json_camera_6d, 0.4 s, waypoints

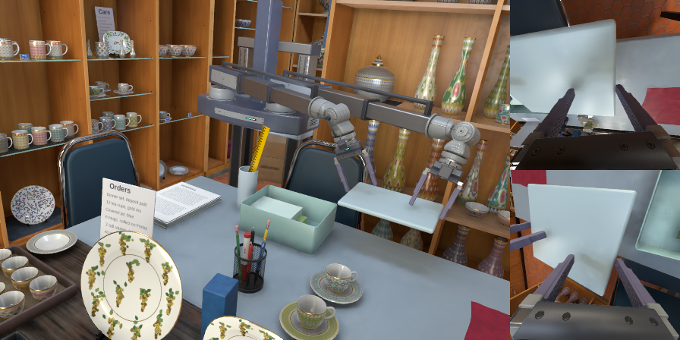R 341 48 1241, 33 94 9, -84 25 49, 80. L 510 113 1136, -41 90 13, 78 42 -46, 80. Camera 617, 8 -93 -35
{"right": {"position": [0.341, 0.048, 1.241], "rotation": [-0.439, 0.243, -0.865, -0.835, 0.246, 0.492], "gripper": 0.080}, "left": {"position": [0.510, 0.113, 1.136], "rotation": [0.475, 0.084, 0.876, 0.781, 0.420, -0.463], "gripper": 0.080}}

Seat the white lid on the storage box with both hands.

{"right": {"position": [0.328, 0.047, 1.232], "rotation": [-0.432, 0.254, -0.865, -0.827, 0.271, 0.493], "gripper": 0.080}, "left": {"position": [0.489, 0.112, 1.132], "rotation": [0.477, 0.084, 0.875, 0.773, 0.434, -0.463], "gripper": 0.080}}
